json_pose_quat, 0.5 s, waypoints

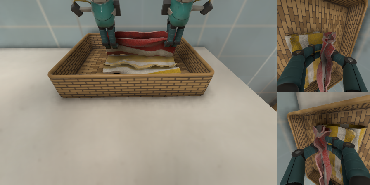R 631 -109 103, 48 0 -88, -87 -2 -48, 2, tips 0 -10 143, 12 9 145, -12 9 144. L 626 93 101, 48 1 -88, 88 1 48, 6, tips 0 13 144, 12 -11 145, -12 -11 145. Base. Head 0 42. Camera 192 0 248, 74 0 -67, 0 -100 0
{"right": {"position": [0.631, -0.109, 0.103], "rotation": [0.173, -0.691, 0.678, -0.180], "gripper": 0.002, "thumb": [0.000, -0.010, 0.143], "index": [0.012, 0.009, 0.145], "middle": [-0.012, 0.009, 0.144]}, "left": {"position": [0.626, 0.093, 0.101], "rotation": [0.171, 0.682, 0.689, 0.176], "gripper": 0.006, "thumb": [0.000, 0.013, 0.144], "index": [0.012, -0.011, 0.145], "middle": [-0.012, -0.011, 0.145]}, "base": [0.000, 0.000, 0.000], "head": [0.000, 0.735]}

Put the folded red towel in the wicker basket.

{"right": {"position": [0.595, -0.110, 0.070], "rotation": [0.143, -0.698, 0.685, -0.149], "gripper": 0.000, "thumb": [0.000, 0.008, 0.133], "index": [0.012, -0.006, 0.138], "middle": [-0.012, -0.006, 0.137]}, "left": {"position": [0.590, 0.093, 0.069], "rotation": [0.141, 0.689, 0.695, 0.147], "gripper": 0.000, "thumb": [0.000, -0.008, 0.132], "index": [0.012, 0.005, 0.138], "middle": [-0.012, 0.005, 0.137]}}
